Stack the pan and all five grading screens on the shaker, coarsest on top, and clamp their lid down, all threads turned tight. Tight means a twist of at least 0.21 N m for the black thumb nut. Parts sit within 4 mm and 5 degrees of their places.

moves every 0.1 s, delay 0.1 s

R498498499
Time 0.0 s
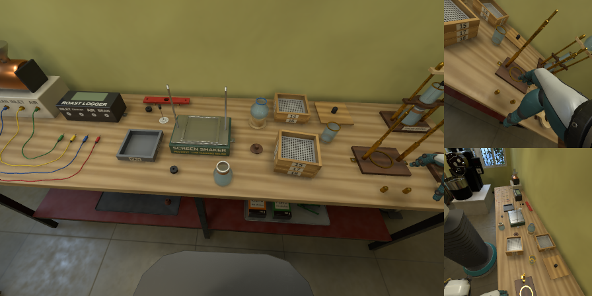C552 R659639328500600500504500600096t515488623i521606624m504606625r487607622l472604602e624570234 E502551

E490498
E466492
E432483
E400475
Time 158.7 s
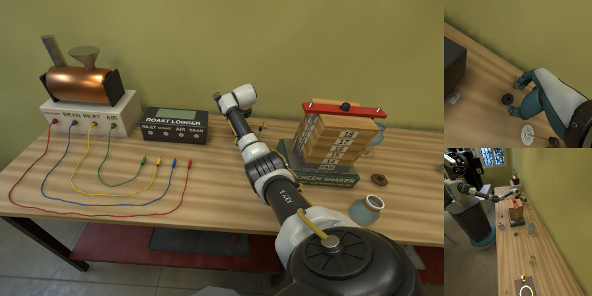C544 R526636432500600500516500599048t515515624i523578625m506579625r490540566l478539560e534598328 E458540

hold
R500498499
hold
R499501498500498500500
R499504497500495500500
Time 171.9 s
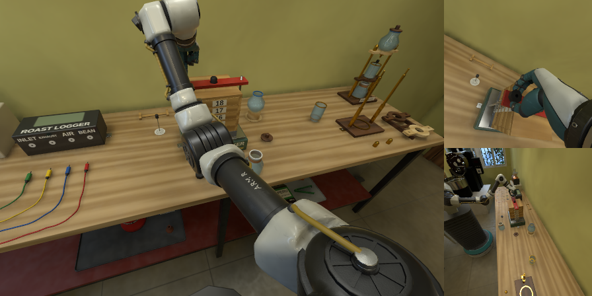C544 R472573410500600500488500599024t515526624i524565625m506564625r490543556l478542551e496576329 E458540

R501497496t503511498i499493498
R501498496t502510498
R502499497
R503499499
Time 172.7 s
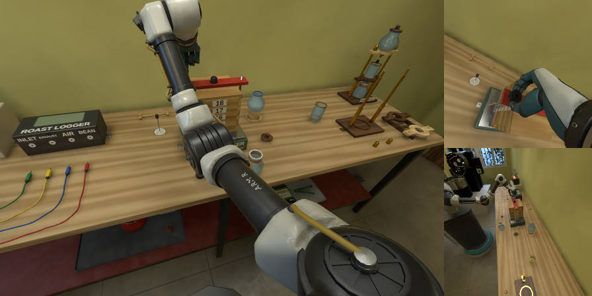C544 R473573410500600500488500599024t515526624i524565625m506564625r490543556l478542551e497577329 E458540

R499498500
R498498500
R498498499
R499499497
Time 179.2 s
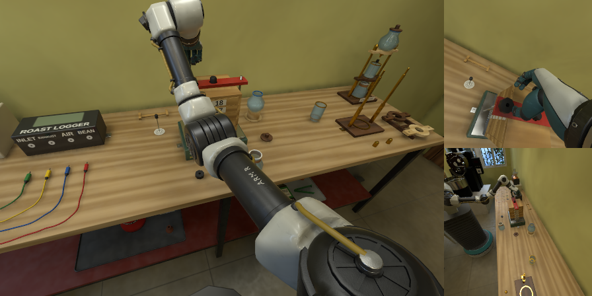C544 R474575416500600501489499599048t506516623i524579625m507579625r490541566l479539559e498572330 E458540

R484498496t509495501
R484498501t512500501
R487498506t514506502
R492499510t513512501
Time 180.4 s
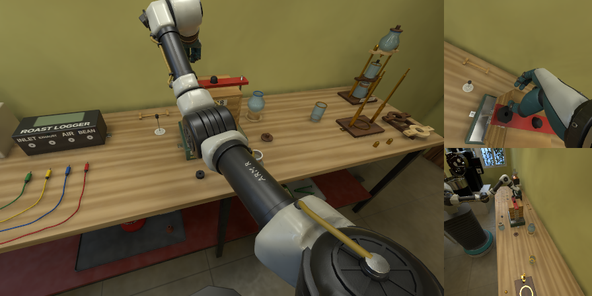C544 R474575420500600501489499599037t519526623i524579625m507579625r490541566l479539559e497567331 E458540

R501499485t493488501
R494499486t496486501
R489500488t500485501
R485499492t504487501
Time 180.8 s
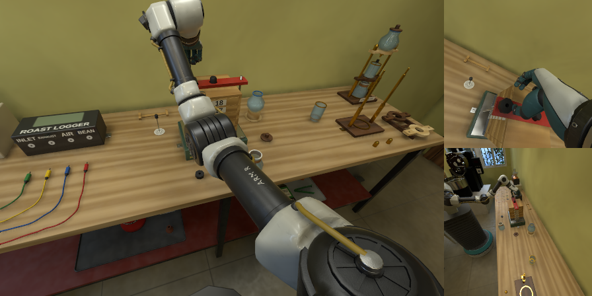C544 R474575417500600501489499599044t506520623i524579625m507579625r490541566l479539559e498572330 E458540

R483499495500500500500t509490501
R483499500t513496501
R487499505t516504502
R492499510t515510501
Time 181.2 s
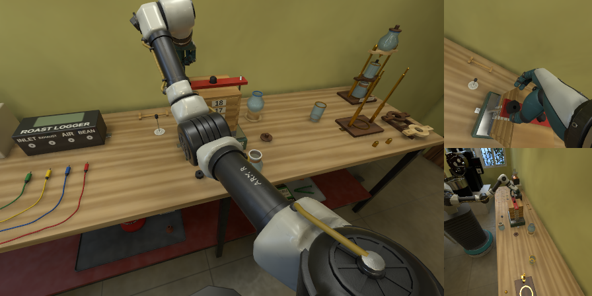C544 R469575416501600500488500599063t510501624i524579625m507579625r490541566l479539559e494571330 E458540

R499499512t509514501
R506498510t503515500
R511497506t498511500
R513497502
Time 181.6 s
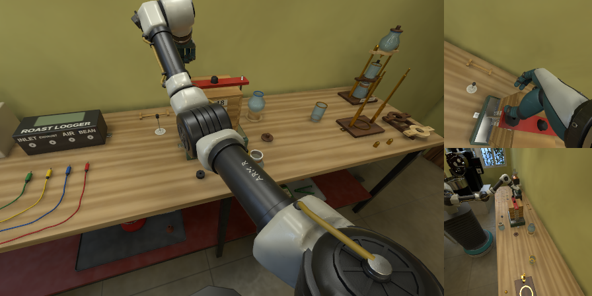C544 R469575421500600500489500599050t524514625i524579625m507579625r490541566l479539559e495565330 E458540

R514497498
R513498494t492499500
R510499490t491496500
R506499487t489492500
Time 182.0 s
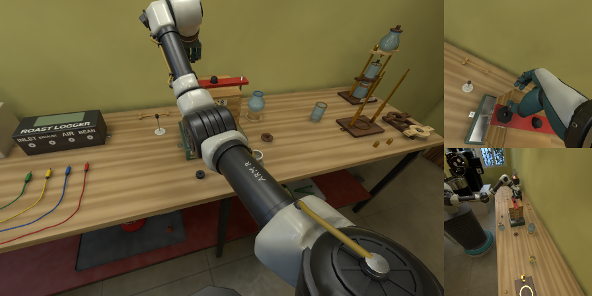C544 R474574421500600501489499599039t521525623i524579625m507579625r490541566l479539559e498567331 E458540

R500500485t491488501
R494499485t494485501
R489500487t499485501
R488497491t503487501
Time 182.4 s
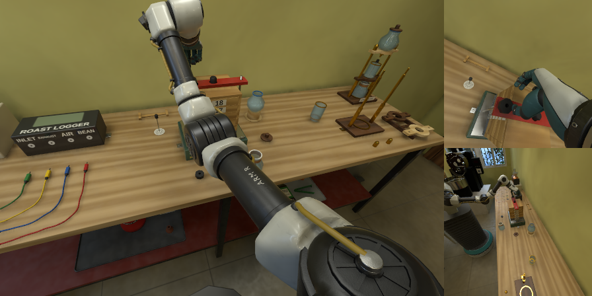C544 R474575417500600501489499599044t507519623i524579625m507579625r490541566l479539559e497572330 E458540

R491493494t508490501
R494492496t511496501
Rt512501501
Rt508503501
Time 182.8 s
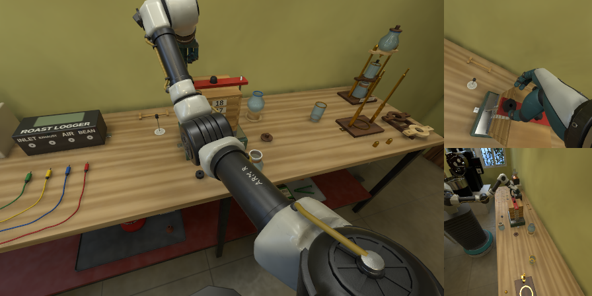C544 R471573415500600501488499599057t513507624i524579625m507579625r490541566l479539559e496571330 E458540

R501498499t506505501
Rt504506500
Rt502507500
R499499498t500506500
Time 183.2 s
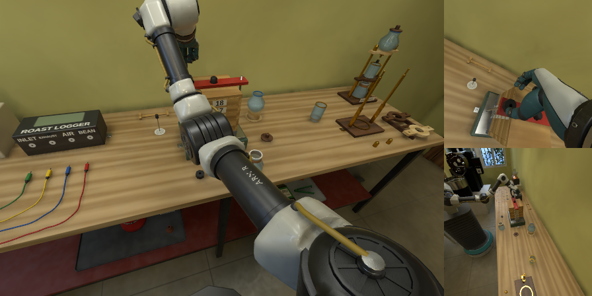C544 R472573416500600500489500599053t518510625i524579625m507579625r490541566l479539559e496571330 E458540

R499494498t498502500i499499500m500499500
R499487498t497506500i499496500m500496500r500500499l500500499
R498480495501499500500t498512499i499494500m500494499r500500497l500500497
R494479488501496500500t498502500i500501500m500501500r500500501l500500501
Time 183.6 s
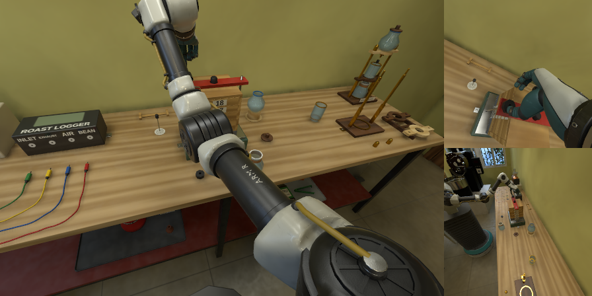C544 R471570415500600500489500599046t516515625i523576625m507576625r490541565l479539559e496569330 E458540

R489485478500494500500
R484495469500492500500r500500502l500500502
R481507461500490500500
R480518457500489500500
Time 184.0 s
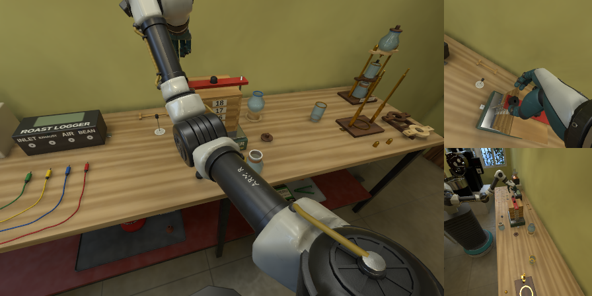C544 R466566406500600501479499598047t515516625i523578625m507578625r490540566l479539560e493570328 E458540

R481527456499489500500
R485534458499490500500
R490539461499489500500
R495543465500489500500
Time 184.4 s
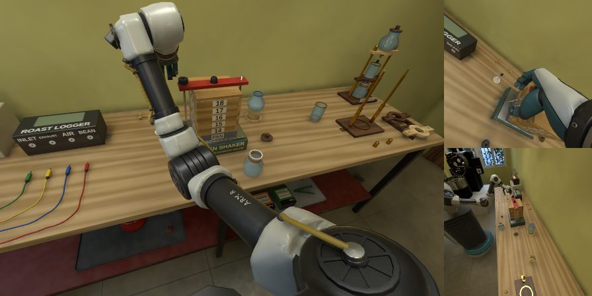C544 R460576391500600501466499594048t515516625i524578625m507578625r490540566l478539560e490587320 E458540

R500546468500489500500
R504547470499489500500
R509547473499489500500
R514547477500490500500
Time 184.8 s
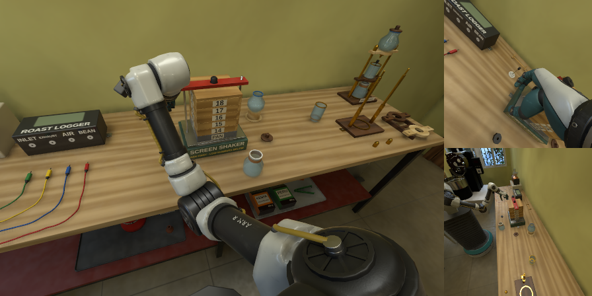C544 R460598376500600501450499586048t515516625i524578625m507578625r490540566l478539560e495607310 E458540

R521547480500490500500
R527545483500489500500
R533541488500490500500
R537538491499490500500
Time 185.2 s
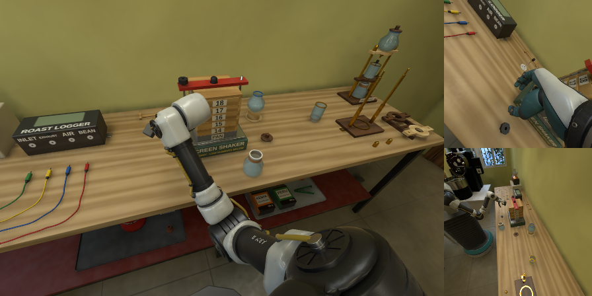C544 R469618369500600501437499578048t515516625i524578625m507578625r490540566l478539560e513622301 E458540

R538533493499491500500
R536526495500492500500
R528519497500495500500
R518513498
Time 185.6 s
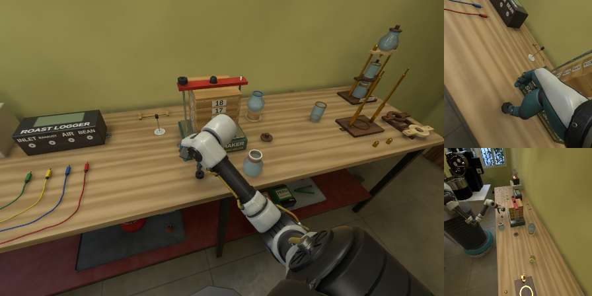C544 R484632366500600501428499569048t515516625i524578625m507578625r490540566l478539560e546624300 E458540

R510508499
R505503499
R502501500
hold
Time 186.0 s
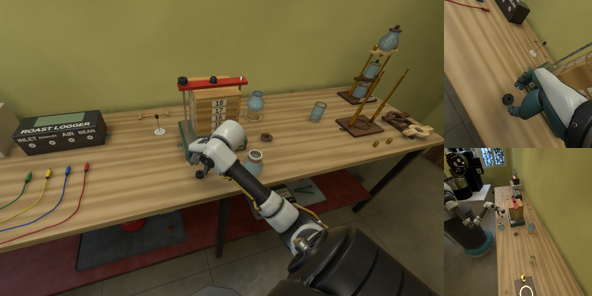C544 R488635366500600501428499569048t515516625i524578625m507578625r490540566l478539560e558621300 E458540

R500499499
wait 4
R499499499
hold
hold
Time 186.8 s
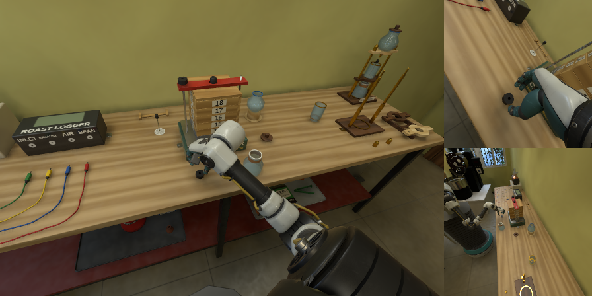C544 R488636366500600501428500569048t515516625i524578625m507578625r490540566l478539560e558621300 E458540

hold
R500501499500502500500
R500503499500505500500
R499505499500508500500
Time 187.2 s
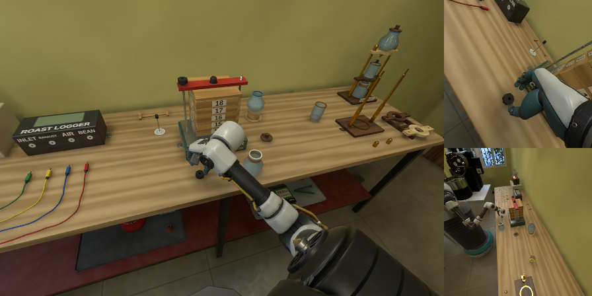C544 R488636367500600500429500570048t515516625i524578625m507578625r490540566l478539560e557622299 E458540

R499505499500510500500
R500505499500510500500
R500506499500509500500
R500508499500507500500
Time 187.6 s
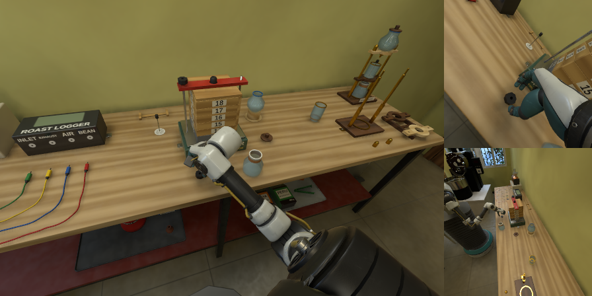C544 R488639367500600500439500579048t515516625i524578625m507578625r490540566l478539560e553625295 E458540

R500510499500505500500
R500512499
R500511499
R500506498
